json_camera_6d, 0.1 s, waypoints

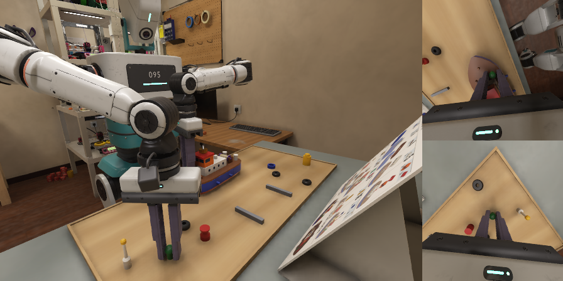R -80 212 399, 3 96 28, -100 1 8, 17. L -70 89 653, 3 96 28, -49 -23 84, 25. Base. Camera 1161, -3 -96 -29
{"right": {"position": [-0.080, 0.212, 0.399], "rotation": [-0.072, 0.285, -0.956, -0.997, 0.007, 0.077], "gripper": 0.017}, "left": {"position": [-0.070, 0.089, 0.653], "rotation": [-0.872, 0.165, -0.461, -0.488, -0.234, 0.841], "gripper": 0.025}, "base": [0.000, 0.000, 0.000]}

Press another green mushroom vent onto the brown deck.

{"right": {"position": [-0.080, 0.211, 0.399], "rotation": [-0.071, 0.284, -0.956, -0.997, 0.007, 0.076], "gripper": 0.000}, "left": {"position": [-0.071, 0.086, 0.652], "rotation": [-0.873, 0.166, -0.459, -0.488, -0.239, 0.840], "gripper": 0.025}, "base": [0.000, 0.000, 0.000]}
